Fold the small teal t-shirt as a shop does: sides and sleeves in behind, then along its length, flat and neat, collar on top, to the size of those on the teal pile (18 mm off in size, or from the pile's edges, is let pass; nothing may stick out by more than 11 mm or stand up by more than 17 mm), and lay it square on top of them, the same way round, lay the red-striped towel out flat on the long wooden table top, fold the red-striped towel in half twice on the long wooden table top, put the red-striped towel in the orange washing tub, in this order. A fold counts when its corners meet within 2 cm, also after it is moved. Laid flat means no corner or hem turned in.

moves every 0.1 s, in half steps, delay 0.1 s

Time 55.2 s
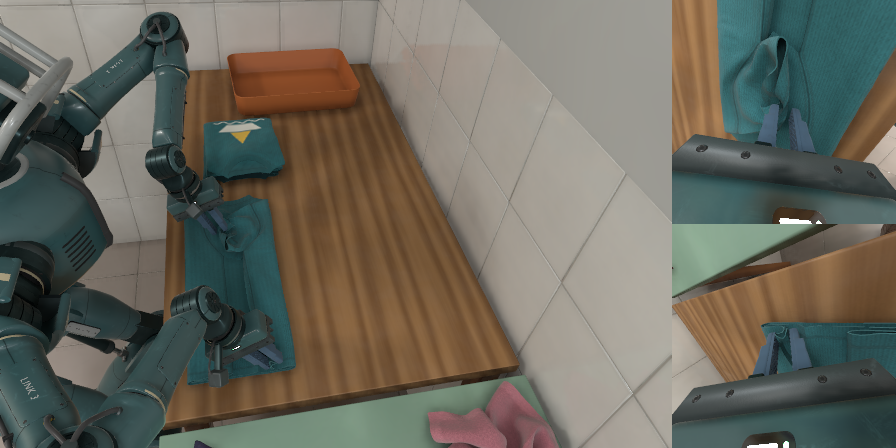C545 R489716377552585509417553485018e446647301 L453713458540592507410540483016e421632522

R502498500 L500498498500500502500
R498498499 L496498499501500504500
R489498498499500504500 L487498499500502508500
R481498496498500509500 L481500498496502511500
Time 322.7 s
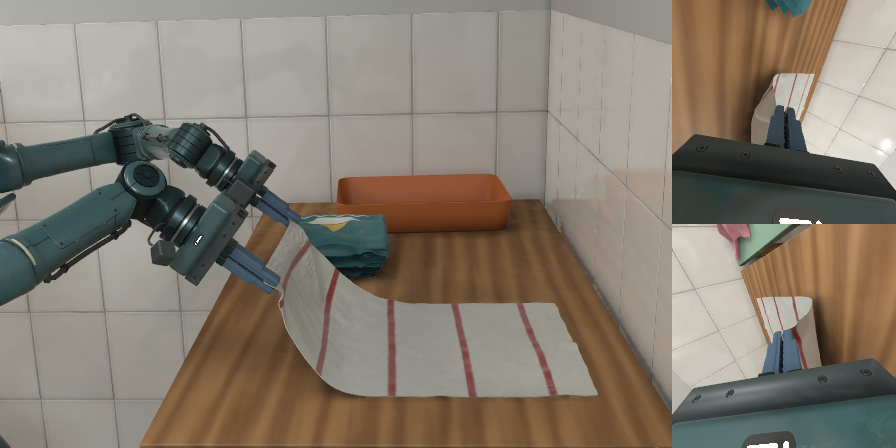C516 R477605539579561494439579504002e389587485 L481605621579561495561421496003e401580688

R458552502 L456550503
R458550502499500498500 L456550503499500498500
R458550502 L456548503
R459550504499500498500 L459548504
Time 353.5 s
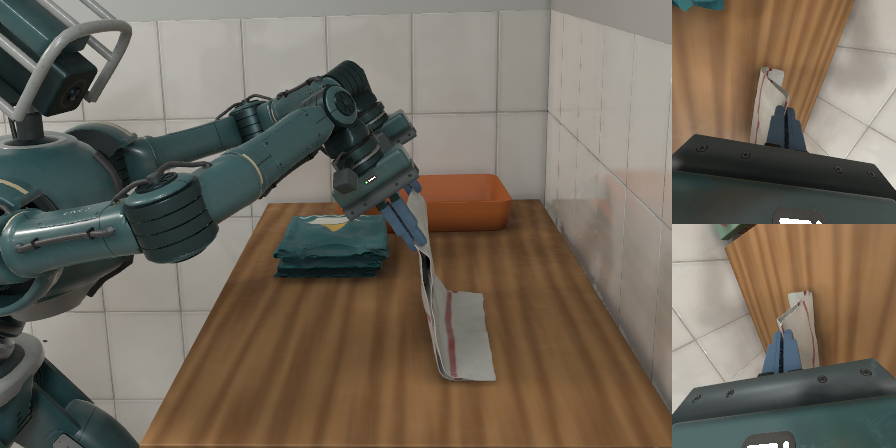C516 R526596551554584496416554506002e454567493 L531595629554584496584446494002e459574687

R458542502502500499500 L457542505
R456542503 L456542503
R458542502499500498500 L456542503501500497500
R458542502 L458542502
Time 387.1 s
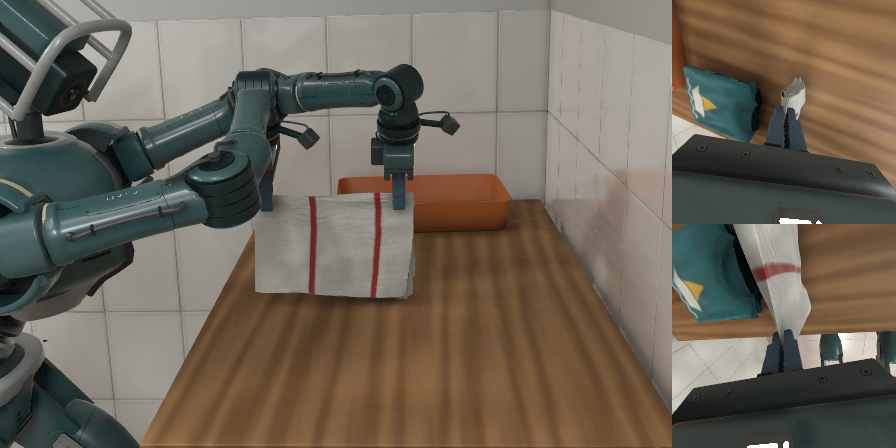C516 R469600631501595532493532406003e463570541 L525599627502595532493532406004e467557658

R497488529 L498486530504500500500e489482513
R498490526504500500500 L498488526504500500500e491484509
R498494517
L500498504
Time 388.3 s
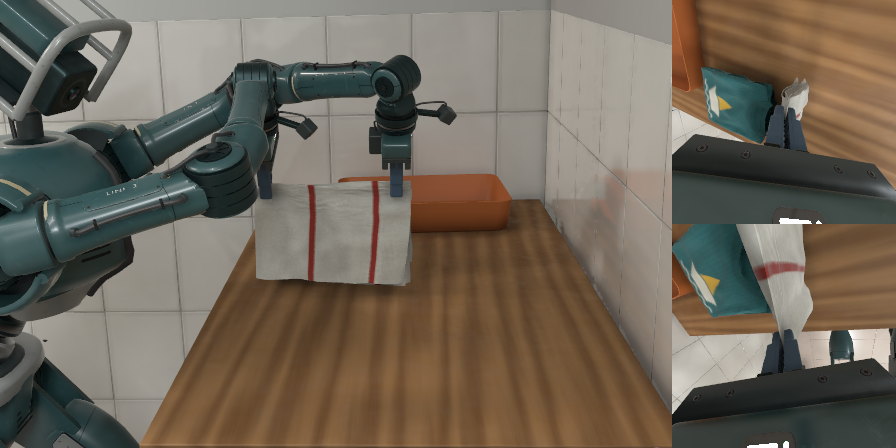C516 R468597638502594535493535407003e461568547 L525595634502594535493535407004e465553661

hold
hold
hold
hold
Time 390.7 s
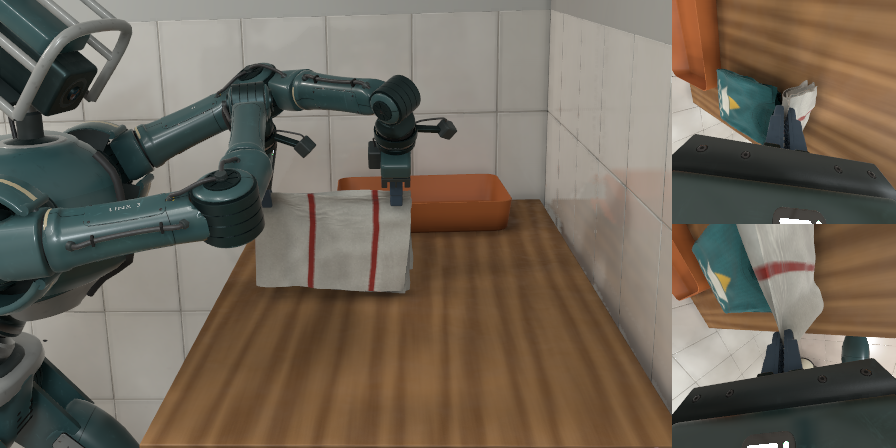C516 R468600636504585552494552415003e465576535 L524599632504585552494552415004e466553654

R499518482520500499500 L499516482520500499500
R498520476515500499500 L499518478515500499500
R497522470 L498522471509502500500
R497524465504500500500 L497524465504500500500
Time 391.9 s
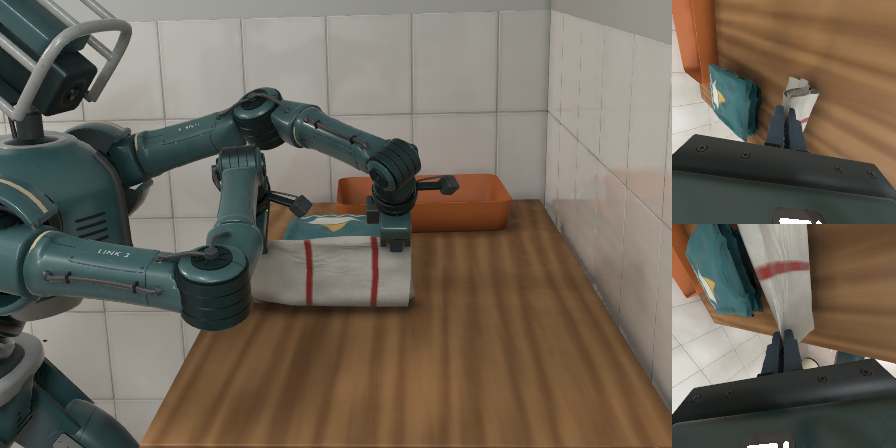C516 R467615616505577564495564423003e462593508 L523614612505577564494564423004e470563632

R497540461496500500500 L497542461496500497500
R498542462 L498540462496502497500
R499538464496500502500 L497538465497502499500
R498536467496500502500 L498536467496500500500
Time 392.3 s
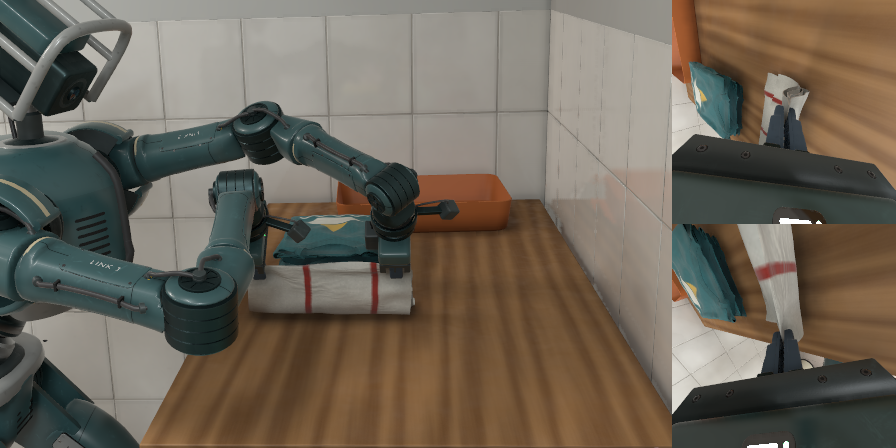C516 R466624608505579562495562422003e459597501 L522622604506579562494562422004e470567625

R499534469496500500500 L498534467
R498530471 L498530471497502499500
R498526471497500499500 L496528472497502499500
R497524474 L498524476496500497500
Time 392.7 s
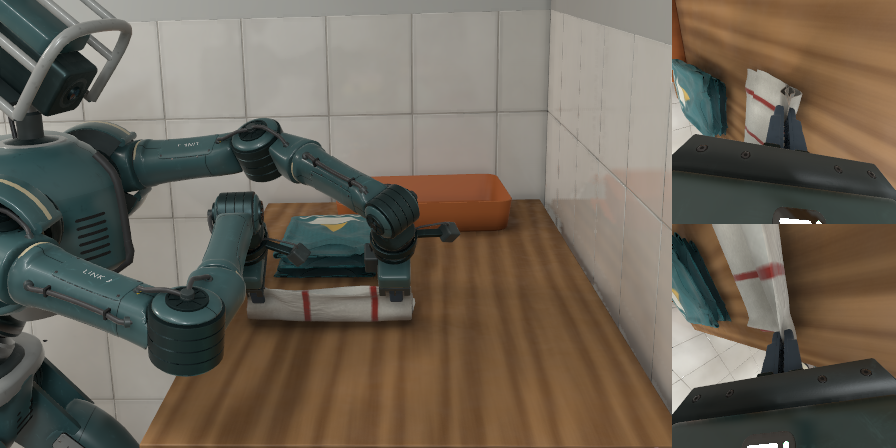C516 R466631601504580560495560420003e455601495 L522629597506580560494560420004e469573620

R498524476498500501500 L498522476
R499522480498500501500 L500520479497502499500
R499518482 L499518480
R500516484497500499500 L499516485
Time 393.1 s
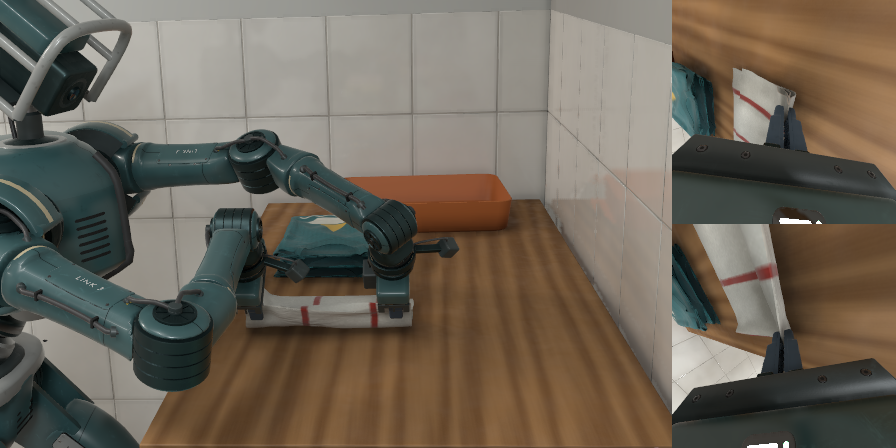C516 R465636596504581559494559419003e452603490 L521634592507581558494558419004e468577616

R499514485 L499514485499500498500
L501508493
hold
R500500500
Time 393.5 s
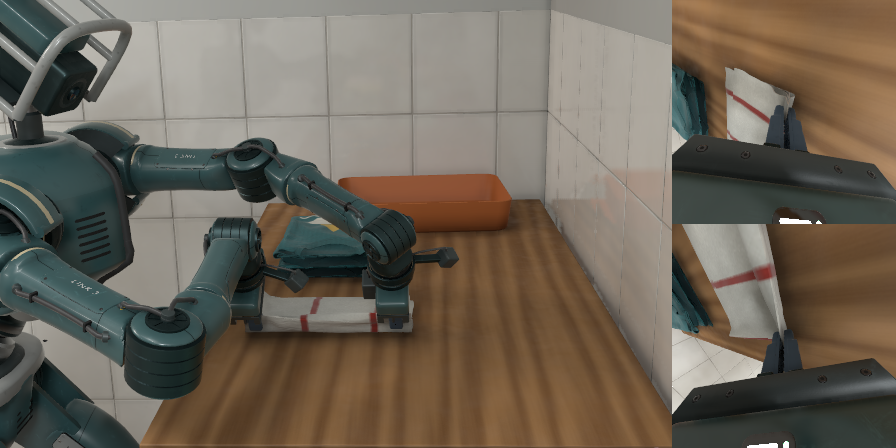C516 R465638593504582558495558419003e450604488 L521637589508582557494558419004e467580613

L500500500
hold
L499500498
R498500496 L498500496
R498500492503500501500 L498500492502502499500
R496500488504500500500 L498500488504502498500
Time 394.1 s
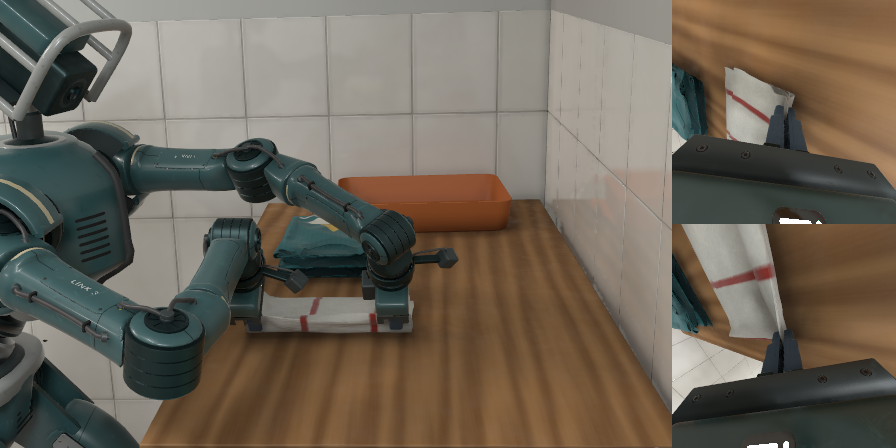C516 R465639592504582558495558419003e450604488 L521637589508582557494558419004e467580613

R497500486504500500500 L497500486505502497500
R496500484504500500500 L494500485505502497500
R496500484507500501500 L494500485505502497500
R496500484507500501500 L496500484505502497500
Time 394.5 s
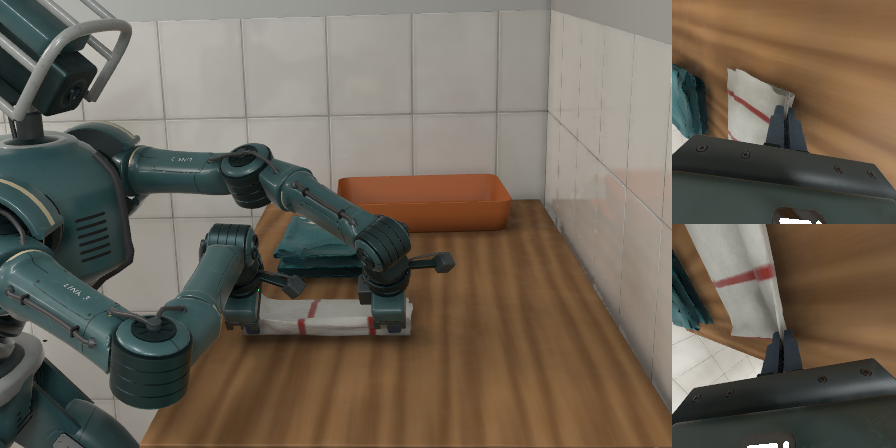C516 R464639589504580560494561421003e447604484 L520637586511579560494561421004e466581609

R496500484506500499500 L497500481505504497500
R496502484504500500500 L495500482505504497500
R497502486504500500500e488502491 L495500482505504497500e492528486
R496500488504500500500e484500483 L496500484505504497500e494544494
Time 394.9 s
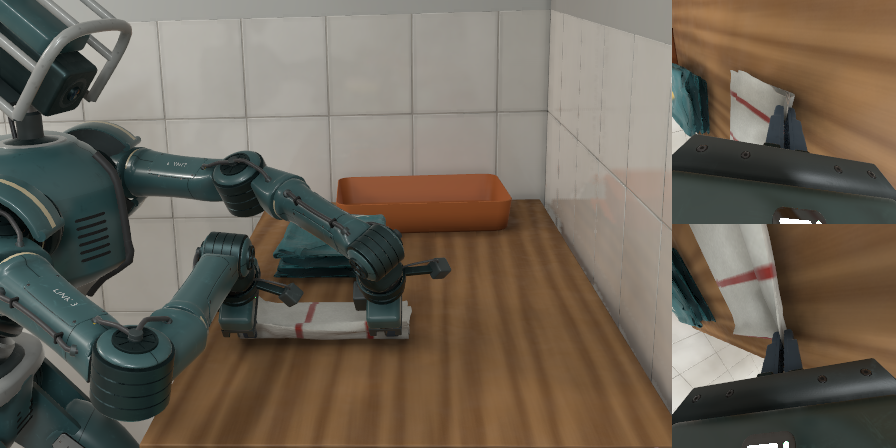C516 R463639586504577564494564423003e443605479 L519637582514577563493564423004e463583604

R497500490504502500500 L496500493504500498500e495548496
R499500494 Le496530502
hold
R500500500
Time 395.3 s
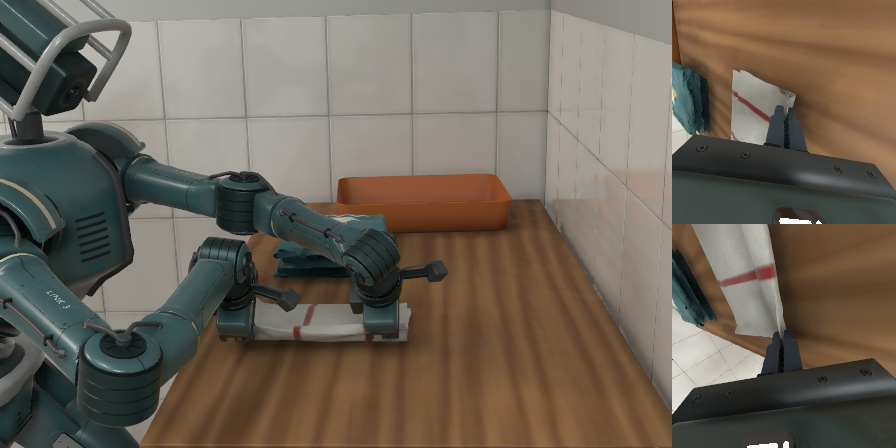C516 R463639584505576565494566425003e440606477 L519637581515576564494565424004e462591603

L500500500
R500500500500500500511 L500500500500500500510
R500498500498498501500 L502498499499500498500
R500496500497498499512 L502496499499500498514
R500494500496498500500 L500494500497500499500
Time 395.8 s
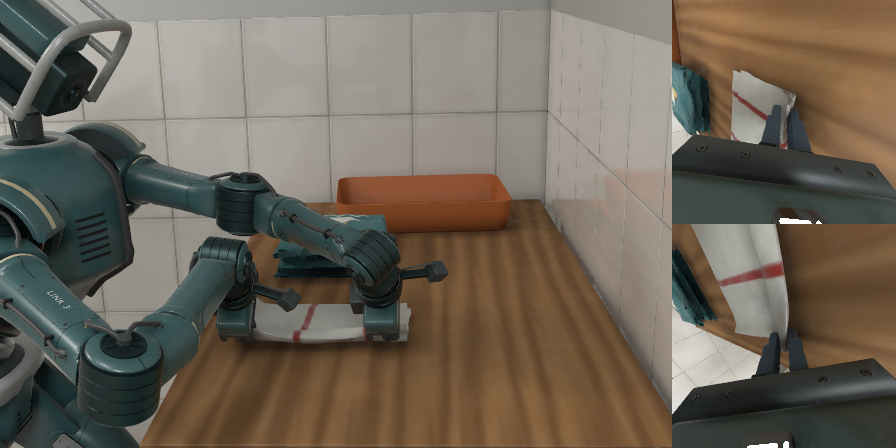C516 R463639584505576565494565424014e441605477 L519637581515576564494565424014e462591603

R500494500496500500500 L499494498496500500500
R501492497494500501500 L500494496493500499500
R498494492491500500500 L500494491491500500500
R499492485487500500500 L499494485487500500500
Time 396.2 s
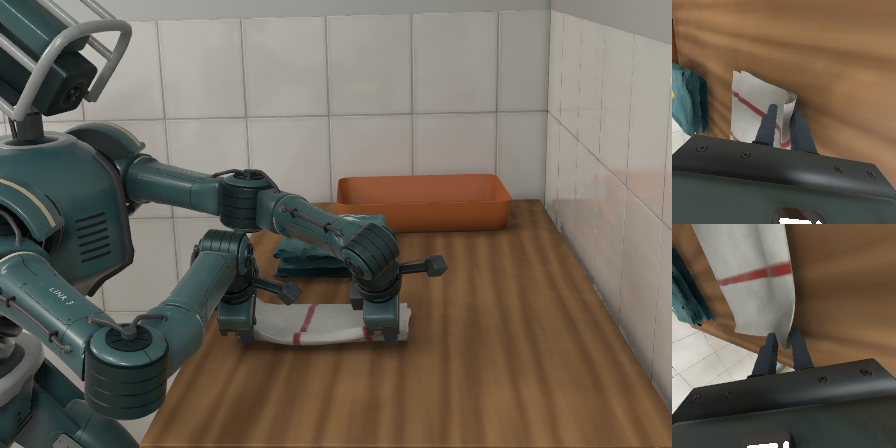C516 R463637584504578562495562422020e442604478 L519636580515578561494563422020e464591606

R498492476482500501500 L499492478483500502500
R498488471479500502500 L498488471479500502500
R496486468477500503500 L498484467476500502500
R497480470474500503500 L498480471474498503500
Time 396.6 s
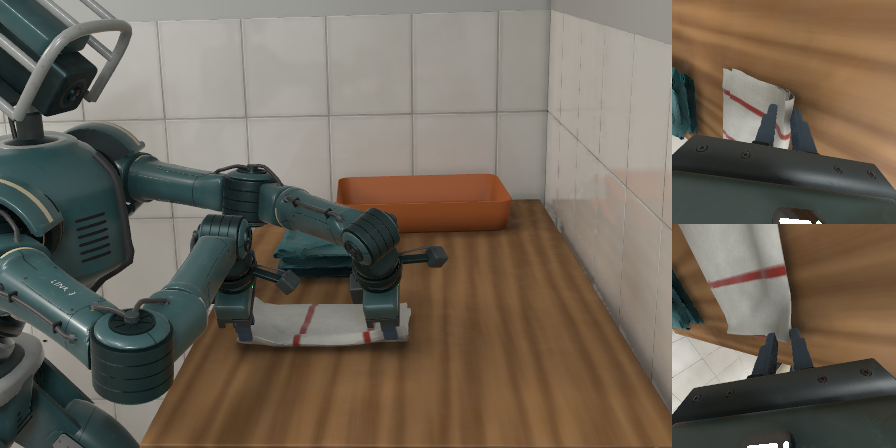C516 R462635580503585552494552415020e444599478 L518634576515584552494553415020e465589607

R497472474471500502500 L498472476473500501500
R500458487471500502500 L500460487471500502500
R500448500473500501500 L502450499471500502500
R500454525478500501500 L505456522478498505500
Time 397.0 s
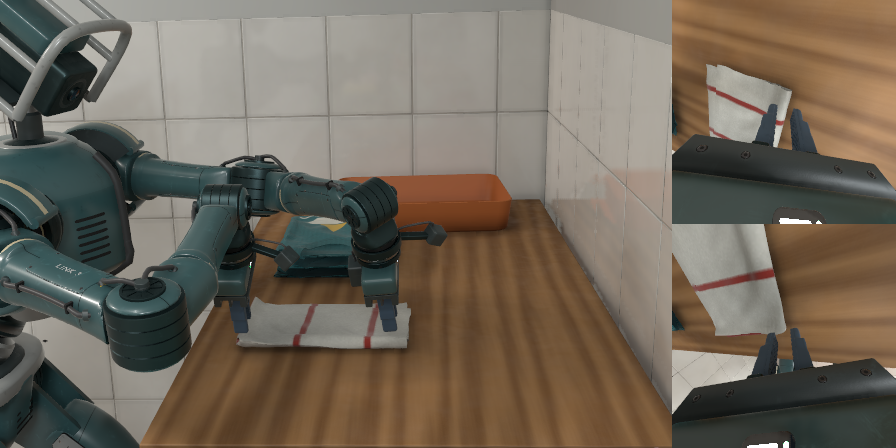C516 R462629574502594535493535406020e449591482 L518628571514593534493535407020e468586613

R498468547483500502500 L509470543485498506500
R497478558488500502500 L512480555488500507500
R499482562488500502500 L511484558488500507500
R499488562487500500500 L511490558489498506500
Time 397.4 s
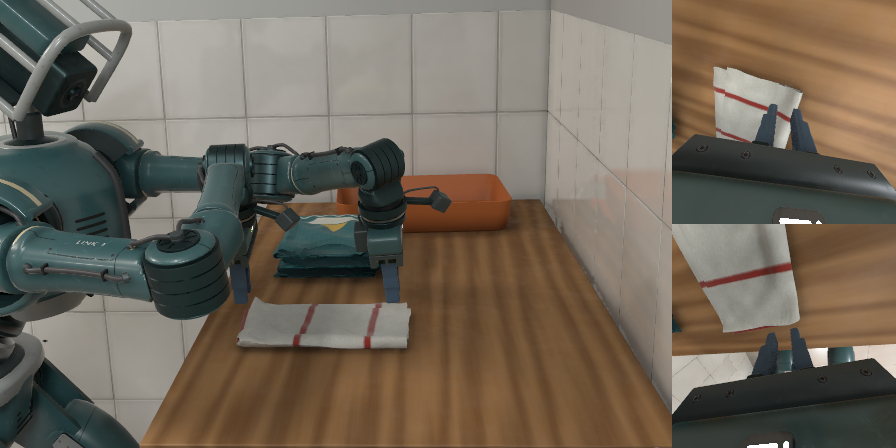C516 R462622583501598522493522403020e458582497 L520620578510597521493522403020e472585626

R498494560488500499500 L512494560489498506500
R500496559491500500500 L512498560489500506500
R500500559493500499500 L509500559491500505500
R498502560493500499500 L508504557493500504500
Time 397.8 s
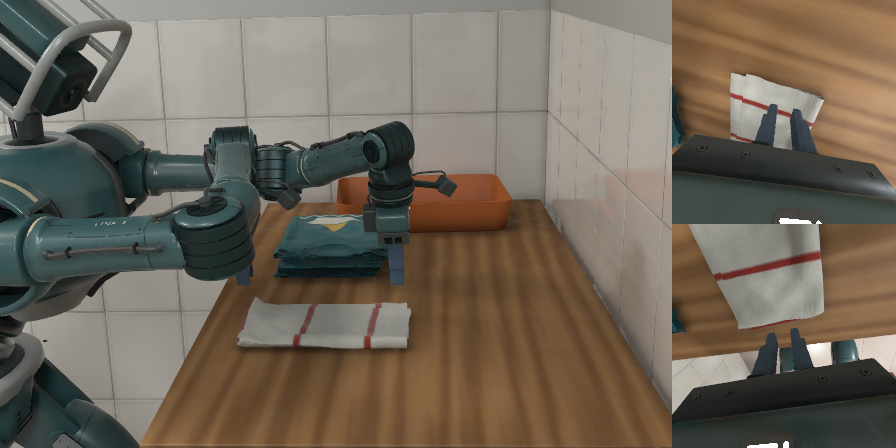C516 R462620595500599513493513401020e463578514 L522619591506599513493514401020e474587639

R500504559494500501500e506494540 L510504556493500504500e496446573
R501504556494500501500e501486565 L510506556495500503500
R498506556493500499500 L509504559492498502500
R498508556493500499500 L507510551493500504500
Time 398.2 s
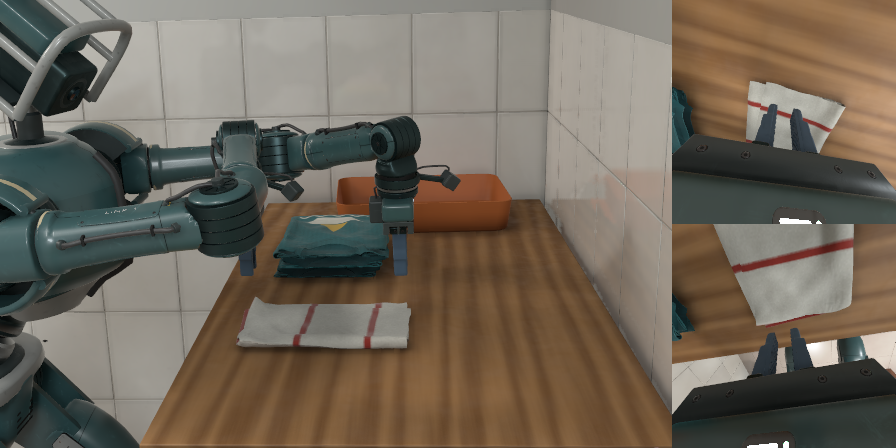C516 R462620608500600508493508401020e465575529 L524619603504600508493509401020e473581653

R500510550496500500500 L509510550495498503500
R501510547496500500500 L508510548495498503500
R500512546496500500500 L508512548495500503500
R500512543496500500500 L508512544495500503500
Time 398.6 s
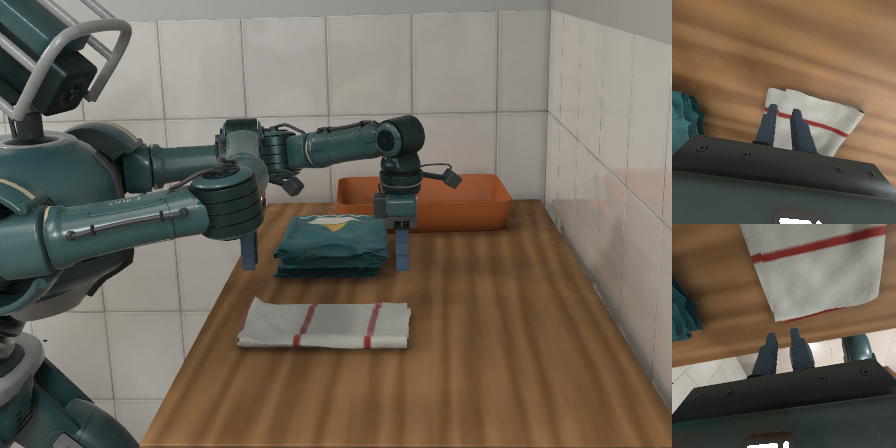C516 R462622619500600503493503400020e463574542 L526621613502600503493504400020e472584662

R499512537496500500500 L507512537496500502500
R501508522 L503508523
R500504509
hold
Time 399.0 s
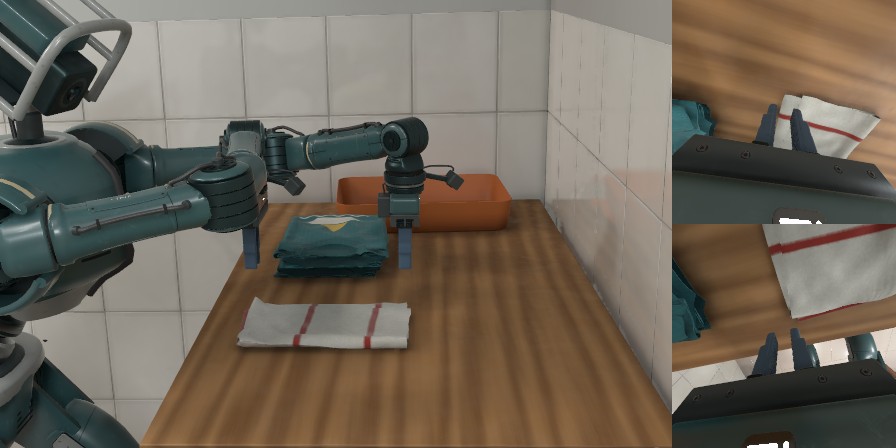C516 R462625626499600500493500400020e461575551 L527624621500600501493501400020e470585667

hold
R501500497500508500503 L499500498500500500503
R502500495502516499505 L499500498497500499504
R502500492502520499500 L500500496
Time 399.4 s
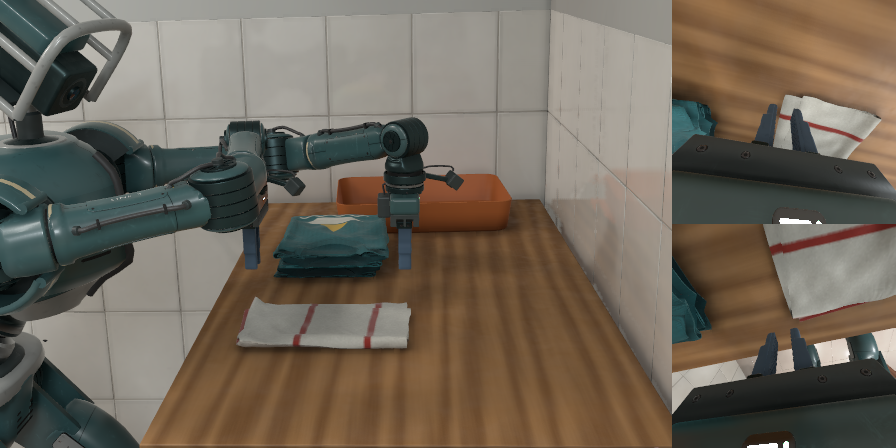C516 R462625626500600500491500400022e462575551 L527624621500600501493501400023e470585667

R501500490501522497503 L501500497498500501503
R501500490501524497500 L500500496
R501500490502528499503 L498500496500500500503
R501502490502530499500 L497502495
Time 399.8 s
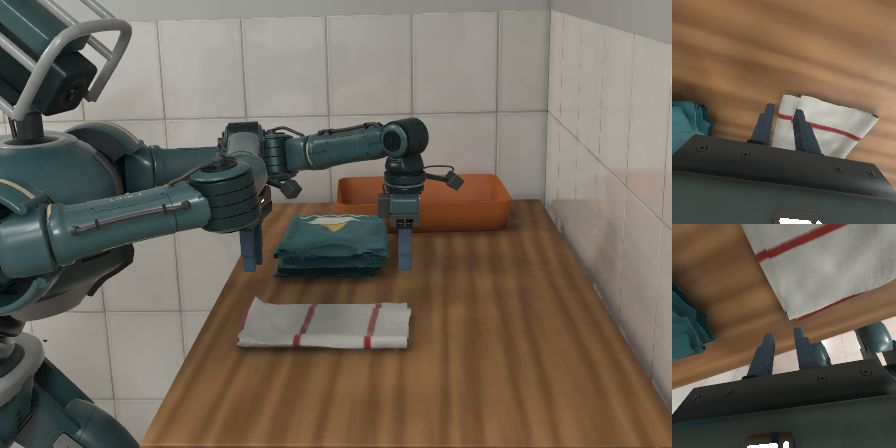C516 R462625624501600501475501403028e462574549 L527624620500600499493499400027e470586667

R501502490501532497504 L497502495497500499504
R501502490501534497500 L497504495
R501504488502536499504 L498504496498500501504
R502506487502536499500 L497504495498500501500
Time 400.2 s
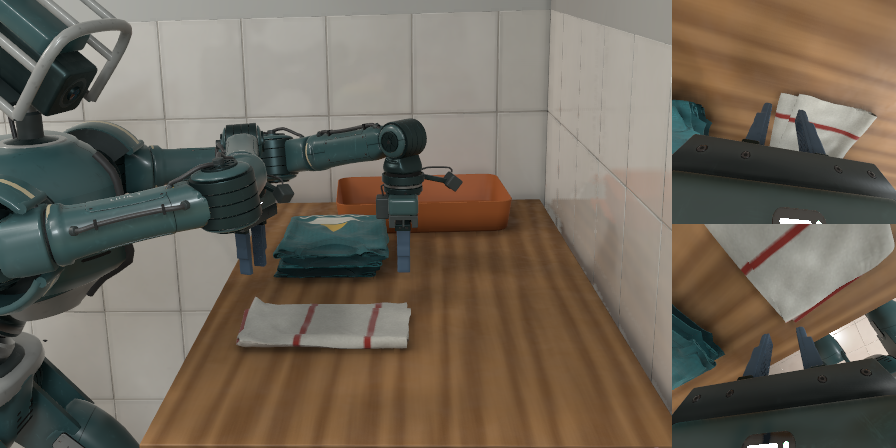C516 R462625622503600502453503412035e463574546 L526624619500600498493498400034e470586667

R503506489501538497503 L497504495498500501504
R501504490501538497500 L497506495497500499500
R501506490501540497505 L496506493497500499504
R501506490502540499500 L496506493498500501500
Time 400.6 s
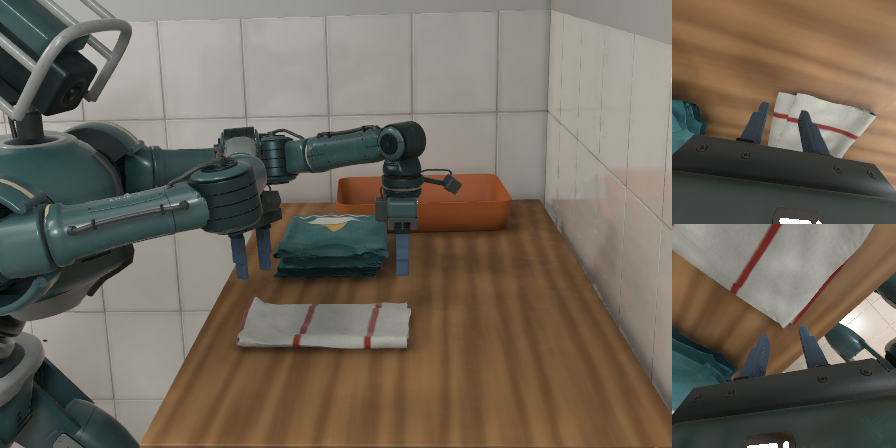C516 R463626620505600502431504428041e463573544 L526625618500600497493497400042e470587668

R502506492502538499503 L497506495498500501504
R501508493501538497500 L497508495498500501500
R501510493501538497500 L496508493497500499500
R501512493502532499500 L496512493497500499500
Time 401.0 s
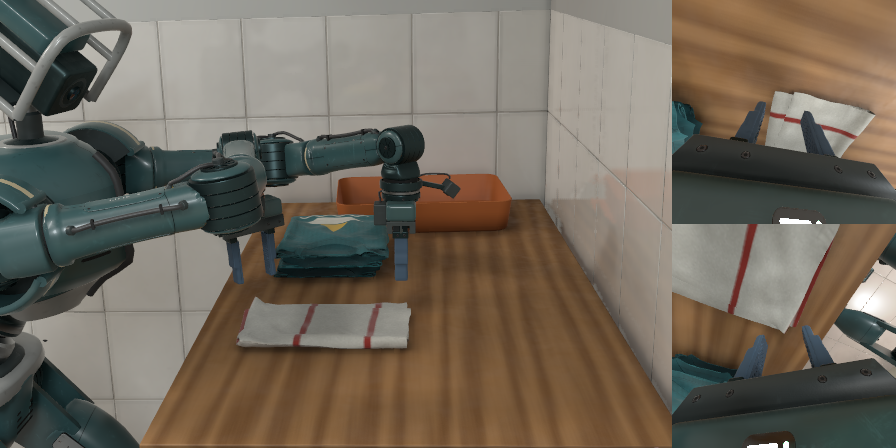C516 R463628618506600501413506450049e463573542 L525627617500600496493496400050e470588668

R503514494504524498503 L497514495497500499504
R502518495502518499500 L495518496498500501500
R500522496502516499500 L495522496498500501500
R500524496502516499500 L495526496498500501500
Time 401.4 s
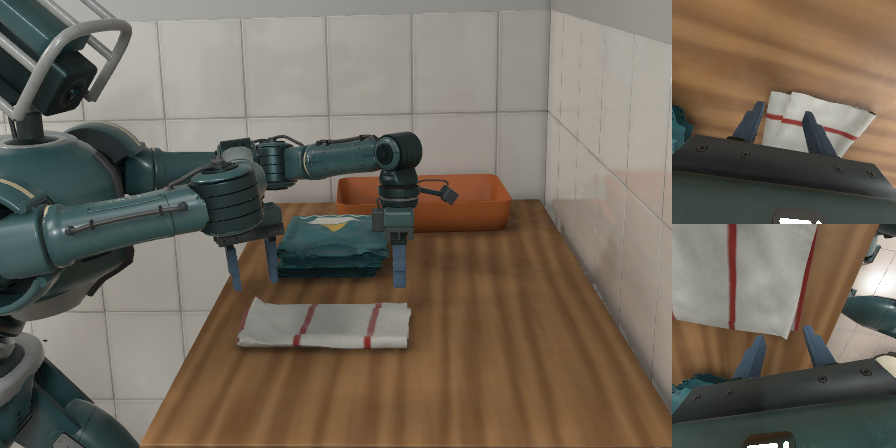C516 R463631617508600501405508468052e464574541 L524629616500600494493494400054e470590668

R503526496502516499503 L495526496497500499503
R504524498502514499500 L495524496497500499500
R501524497500514500500 L497522495
R501520497500512500500 L497520495498500501500
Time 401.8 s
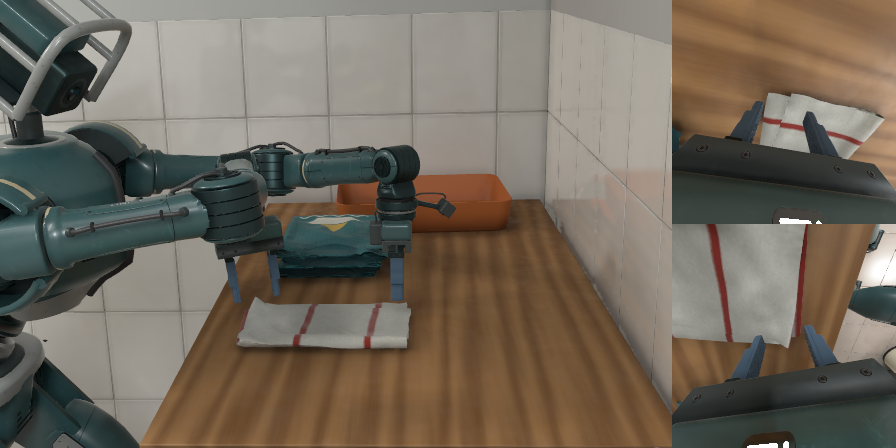C516 R464636616508600501403509479055e464576540 L523635615500600492493492401057e469593669

R500518500502510499500 L496520497
R500510500 L497512499
hold
hold
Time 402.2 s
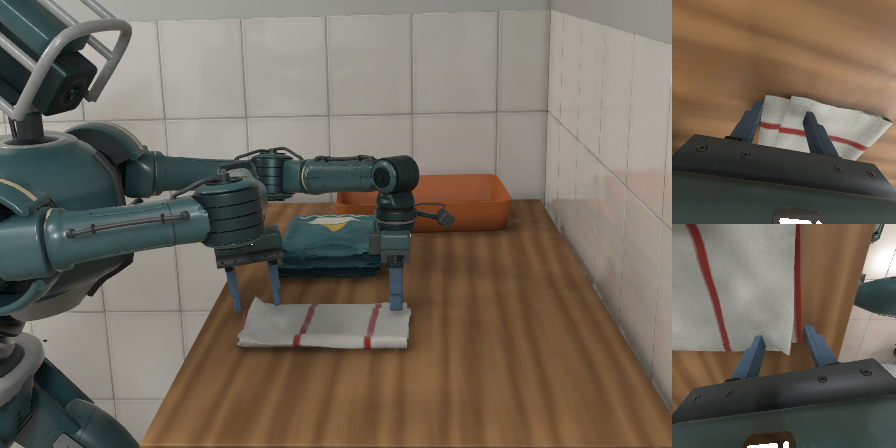C516 R464640616509600501401509486055e464578540 L523639614499600491493491401057e469595669

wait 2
R502502499 L502500499
L502502499
R500502500
R500502500 L500504500
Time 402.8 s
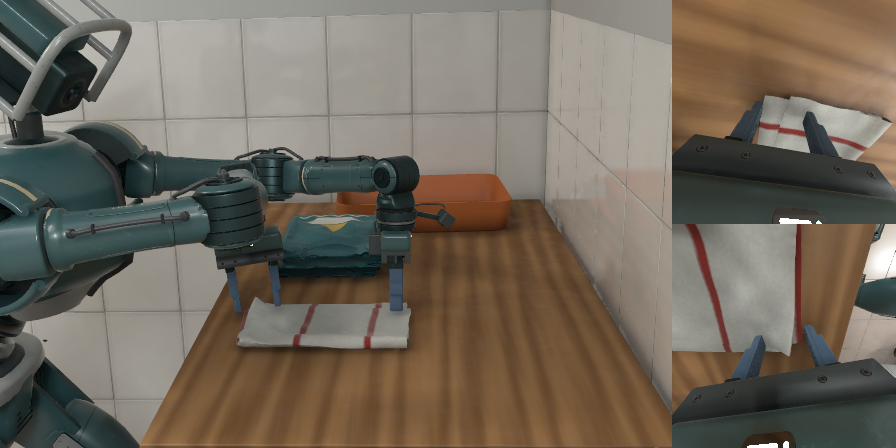C516 R464640615509600501401509486055e464578540 L523639614500600491493491401057e469595669

hold
R500502500 L500504500
R500502500
R500504500 L500504500
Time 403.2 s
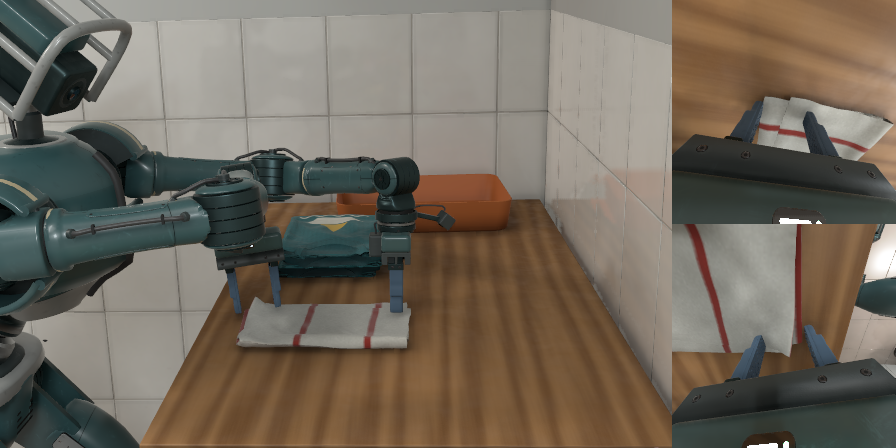C516 R464640615509600501401509486055e464578540 L523639614500600491493491401057e469596669

hold
R500502500
L500502500
R500502500 L500504500498500501497
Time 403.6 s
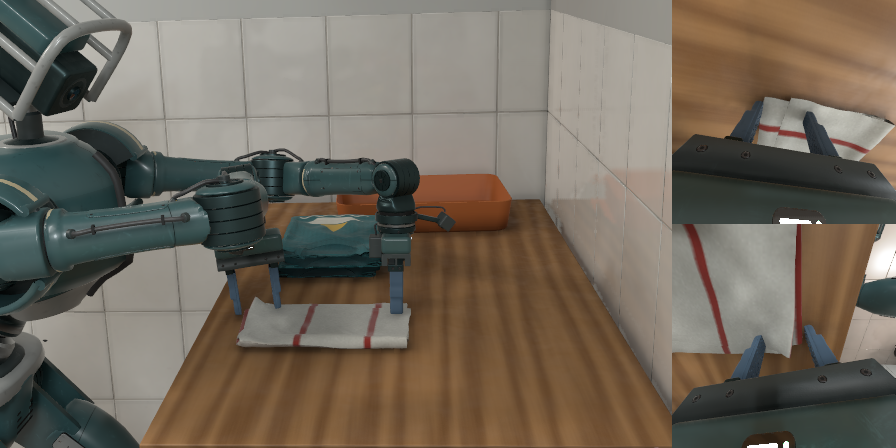C516 R464641615509600501401509486055e464578540 L523640614500600491493491401057e469596669

R500502500 L499504503
R500502500 L497502504498500501493
R500502500 L497504504
R498502501499500498497 L497504504497500499490
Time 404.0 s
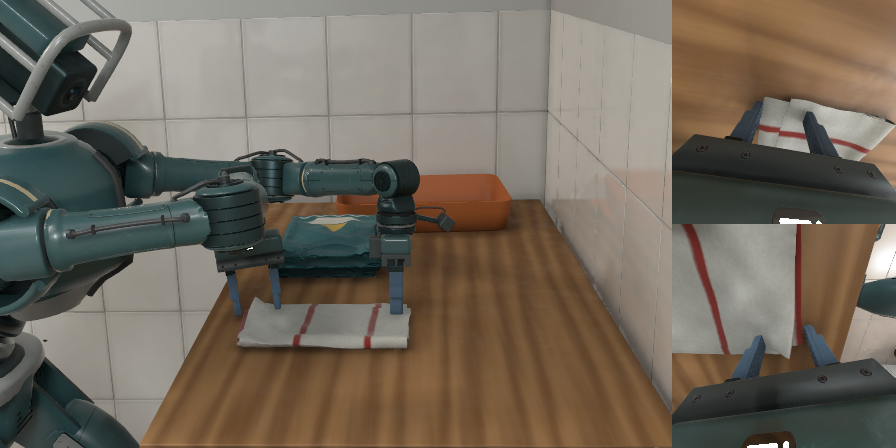C516 R464641615509600501401509486055e464579540 L523640614499600490493490401057e468596670

R497502499 L497504504
R497502499499500498496 L497502504498500501496
R497504499 L497502504
R497504499500500500496 L496502505498500501497
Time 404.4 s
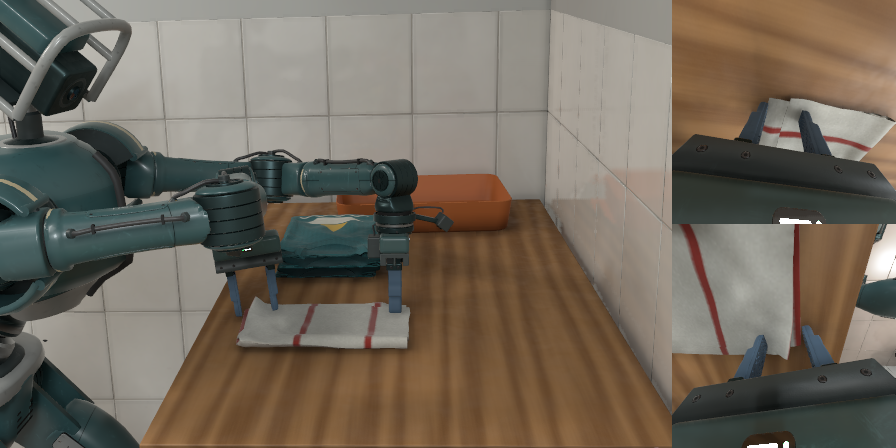C516 R463642615510600501401510486050e464579540 L523640615499599489493489401044e468597671

R496502500500500500500
R496502500501500497497 L497502504497500499496
R496502500 L497502504496500500500
R497502499501500497497 L497502504496500500497
